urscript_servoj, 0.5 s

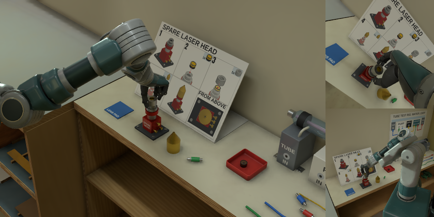R joints -30 128 -4 111 58 -29 89, 511 -406 135, 0 0 -100, 92 -38 0, 45, tips 14 17 124, 24 77 125, 7 77 125, -10 40 59, -22 40 53. Torso joints 728. Base. Camera -965 -790 1222, 78 18 -59, 24 -97 1
servoj([-0.5171, 2.2270, -0.0729, 1.9328, 1.0055, -0.5051, 1.5572])
rq_move(134)
set_thumb([0.014, 0.017, 0.124])
set_index([0.024, 0.077, 0.125])
set_middle([0.007, 0.077, 0.125])
set_ring([-0.010, 0.040, 0.059])
set_little([-0.022, 0.040, 0.053])
set_torso([0.728])
set_base([0.000, 0.000, 0.0000])

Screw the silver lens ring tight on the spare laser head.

servoj([-0.6417, 2.4049, -0.3060, 1.6280, 0.6139, 0.5244, 1.2922])
rq_move(136)
set_thumb([0.015, 0.016, 0.124])
set_index([0.024, 0.076, 0.125])
set_middle([0.006, 0.077, 0.125])
set_ring([-0.010, 0.040, 0.064])
set_little([-0.021, 0.039, 0.059])
set_base([0.000, 0.000, 0.0011])
